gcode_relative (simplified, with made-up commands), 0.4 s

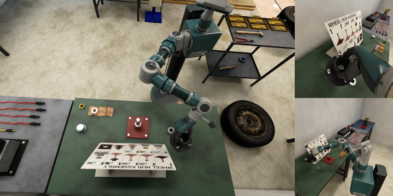R 644 -279 189, 45 3 -89, 5 -100 0, 50, tips 12 10 125, 23 76 126, 6 76 125, -10 43 56, -22 42 51. Base. Camera 739 -552 964, -43 16 -89, 22 97 7

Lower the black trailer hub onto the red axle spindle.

G91 G1 X-69.8 Y-43.9 Z37.0 A0.5 B-0.1 C-1.0 S35.1
